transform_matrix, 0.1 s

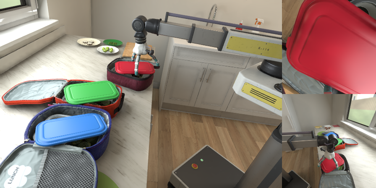R 602 371 95, -9 -15 -98, 52 83 -18, 142, tips 0 -91 139, 85 45 137, -86 46 136. Camera -129 1070 554, 60 -59 -54, -64 -76 12
matrix: -0.847 0.524 -0.092 0.602 0.532 0.833 -0.150 0.371 -0.002 -0.176 -0.984 0.095; gripper: 0.142; thumb: 0.000 -0.091 0.139; index: 0.085 0.045 0.137; middle: -0.086 0.046 0.136

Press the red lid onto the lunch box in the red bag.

matrix: -0.847 0.524 -0.092 0.602 0.532 0.833 -0.151 0.371 -0.002 -0.177 -0.984 0.108; index: 0.073 0.042 0.143; middle: -0.075 0.044 0.142
